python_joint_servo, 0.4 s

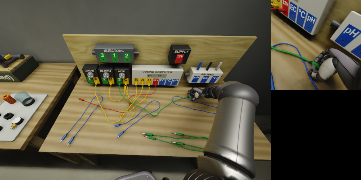R joints 108 44 -20 56 -113 49 101, 513 -484 2, 5 37 -93, 99 -13 1, 3, tips 15 27 91, 15 48 92, 6 36 56, -9 34 50. Torso joints 712. Base. Head -12 48. Camera 128 -19 603, 66 -14 -74, -21 -98 0
arm.servo_j([1.893, 0.770, -0.347, 0.986, -1.966, 0.853, 1.755])
arm.gripper.move(0.003)
arm.move_thumb(0.015, 0.027, 0.091)
arm.move_index(0.015, 0.048, 0.092)
arm.move_middle(0.006, 0.036, 0.056)
arm.move_ring(-0.009, 0.034, 0.050)
torso.move(0.712)
base.move(0.000, 0.000, 0.000)
head.move(-0.209, 0.836)

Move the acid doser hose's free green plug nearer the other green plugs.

arm.servo_j([1.919, 0.764, -0.366, 1.000, -1.971, 0.856, 1.762])
arm.gripper.move(0.000)
arm.move_thumb(0.015, 0.032, 0.088)
arm.move_index(0.016, 0.044, 0.090)
arm.move_middle(0.006, 0.037, 0.054)
arm.move_ring(-0.009, 0.036, 0.048)
